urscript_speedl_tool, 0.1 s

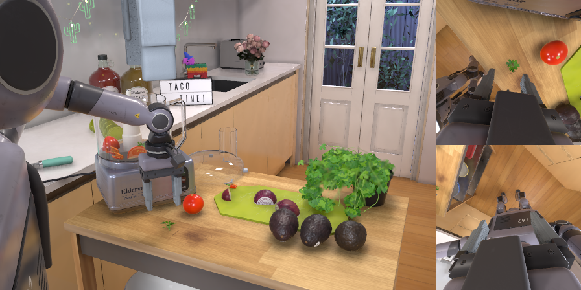R -68 52 418, 0 100 0, 32 0 -95, 94. L -141 459 943, -1 100 0, 92 1 39, 58. Camera 538, -1 32 95, 100 2 0

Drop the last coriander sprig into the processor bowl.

speedl(in_tool([0.000, 0.000, 0.000, 0.00, 0.00, 0.00]), a=5) # right
rq_move(0) # right
speedl(in_tool([0.022, 0.035, 0.071, 0.00, 0.00, 0.00]), a=5) # left
rq_move(97) # left
